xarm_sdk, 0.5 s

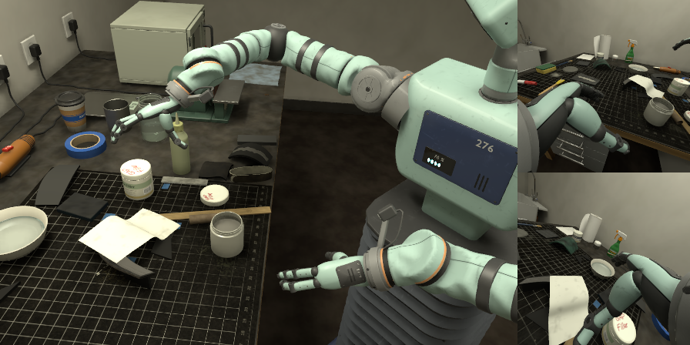R 529 -443 205, 34 25 -91, 87 -45 20, 81, tips 12 -31 89, 18 110 89, 4 111 91. L 446 -52 135, -11 -77 -62, -99 14 0, 81, tips 13 10 103, 18 -89 104, 4 -89 105. Camera 830 256 687, -53 -61 -59, -77 64 3
right.set_servo_cartesian([528.8, -442.7, 204.7, 167.6, -21.7, 67.4])
right.set_gripper_position(850)
right.move_thumb(12.5, -31.2, 88.7)
right.move_index(17.6, 110.0, 89.4)
right.move_middle(3.6, 110.8, 91.0)
left.set_servo_cartesian([445.8, -51.8, 135.5, 179.8, -51.3, -97.7])
left.set_gripper_position(850)
left.move_thumb(12.8, 10.3, 103.0)
left.move_index(17.9, -89.2, 104.1)
left.move_middle(3.8, -89.1, 105.4)

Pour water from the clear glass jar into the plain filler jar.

right.set_servo_cartesian([484.5, -598.0, 201.7, 172.6, -42.9, 34.9])
right.move_thumb(12.2, -31.4, 89.3)
right.move_middle(3.7, 111.0, 91.0)
left.set_servo_cartesian([445.4, -52.0, 135.5, 179.8, -51.3, -97.6])
left.set_gripper_position(844)
left.move_thumb(13.0, 11.1, 103.2)
left.move_index(17.8, -89.4, 104.6)
left.move_middle(3.8, -89.3, 105.4)
